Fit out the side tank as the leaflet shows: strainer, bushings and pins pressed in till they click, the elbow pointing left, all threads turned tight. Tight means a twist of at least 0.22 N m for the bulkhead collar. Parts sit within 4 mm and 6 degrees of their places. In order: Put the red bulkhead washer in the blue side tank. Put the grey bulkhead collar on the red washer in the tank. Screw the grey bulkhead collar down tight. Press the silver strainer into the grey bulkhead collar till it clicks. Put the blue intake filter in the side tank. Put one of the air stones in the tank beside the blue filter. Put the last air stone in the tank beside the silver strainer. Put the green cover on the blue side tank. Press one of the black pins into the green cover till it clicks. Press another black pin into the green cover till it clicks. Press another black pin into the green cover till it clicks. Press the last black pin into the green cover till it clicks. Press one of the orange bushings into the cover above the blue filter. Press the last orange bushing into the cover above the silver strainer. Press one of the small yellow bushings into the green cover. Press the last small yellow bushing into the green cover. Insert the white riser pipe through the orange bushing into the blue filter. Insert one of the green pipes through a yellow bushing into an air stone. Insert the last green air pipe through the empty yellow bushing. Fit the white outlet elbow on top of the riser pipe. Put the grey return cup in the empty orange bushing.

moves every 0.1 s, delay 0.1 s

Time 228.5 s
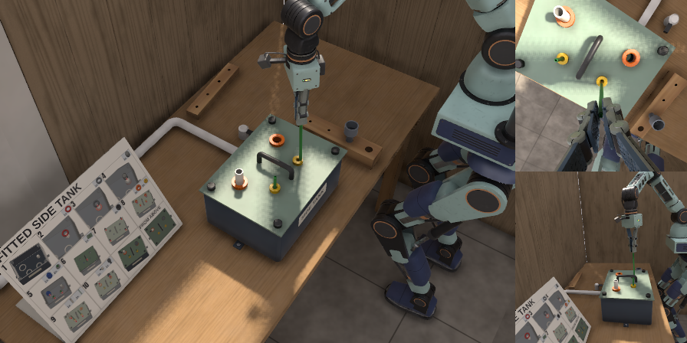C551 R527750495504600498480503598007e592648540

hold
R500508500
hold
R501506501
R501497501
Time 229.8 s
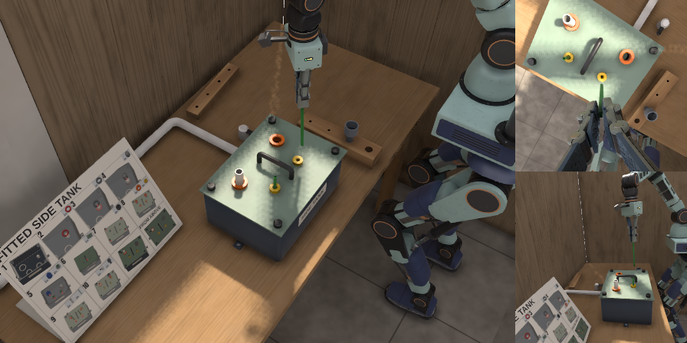C551 R527735495504600498480503598007e597644540

hold
R500511500500500499500
R500521500500500498500
R500527500500500498500
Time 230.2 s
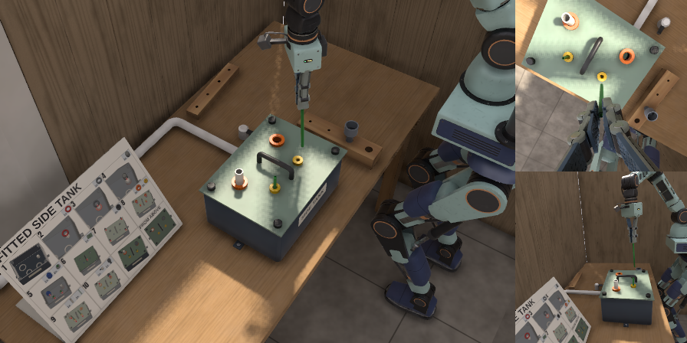C551 R527740495506600498480503598007e595646540

R501527500500500499500
R501522500
R500516500
R500512500
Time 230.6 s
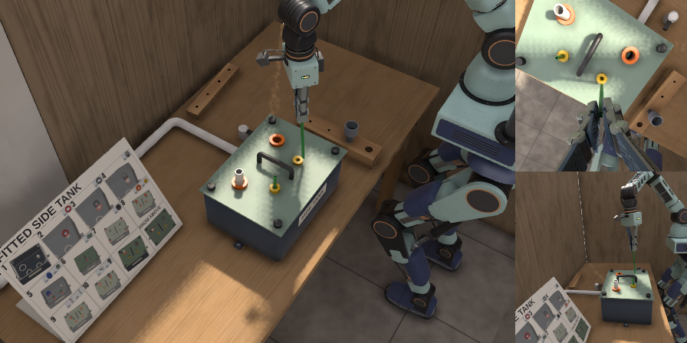C551 R527749495507600498480503598007e592648540

R500510500
R500508500
hold
hold
